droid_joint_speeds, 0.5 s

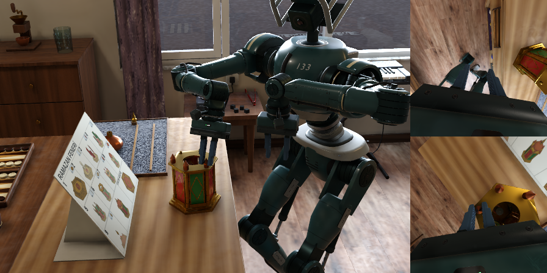R joints 84 13 -80 95 -114 83 -132, 495 56 168, 35 22 -91, 54 -84 0, 16. L joints 112 55 -101 129 -75 88 -71, 337 192 197, 0 0 -100, 60 -80 0, 40. Torso joints 343. Base. Camera 1232 1194 880, -49 -76 -42, -83 56 -3

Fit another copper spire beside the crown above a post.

[0.01, 0.00, 0.01, 0.01, 0.00, 0.01, 0.01, 0.72, 0.00, 0.00, 0.00, 0.00, 0.00, 0.00, 0.00, 0.63, 0.000, 0.000, 0.000, 0.000]
